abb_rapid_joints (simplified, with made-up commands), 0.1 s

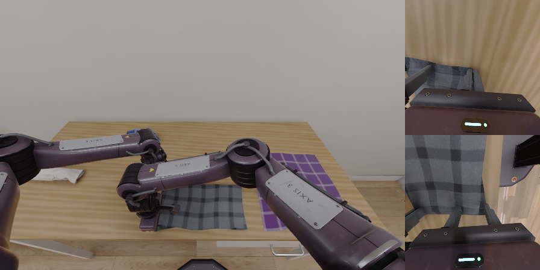R joints 75 -20 -105 73 -76 -12 93, 318 172 834, 2 0 -100, -100 -1 -2, 52. L joints 82 39 -107 98 -68 -9 58, 448 171 835, -1 -1 -100, 100 1 -1, 3. Torso joints 765. Base. Head 0 45. Camera 136 1 1478, 70 0 -71, 0 -100 0
T_ROB_R: MoveAbsJ [74.7,-19.7,-105.2,73.3,-76.3,-12.5,93.3], v10, fine, tool0;
T_ROB_R: g_MoveTo 52.4;
T_ROB_L: MoveAbsJ [81.9,39.3,-107.3,97.7,-68.4,-8.9,58.0], v10, fine, tool0;
T_ROB_L: g_MoveTo 2.8;
Set_torso [764.7];
Set_base [0.0,0.0,0.0];
Set_head [-0.1,45.0];

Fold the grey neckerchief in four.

T_ROB_R: MoveAbsJ [74.3,-19.9,-105.8,73.1,-75.9,-12.9,93.4], v30, fine, tool0;
T_ROB_R: g_MoveTo 53.3;
T_ROB_L: MoveAbsJ [81.8,38.4,-107.1,96.0,-69.1,-7.1,57.4], v80, fine, tool0;
T_ROB_L: g_MoveTo 4.1;
Set_base [0.0,-0.1,0.0];
Set_head [0.0,45.0];
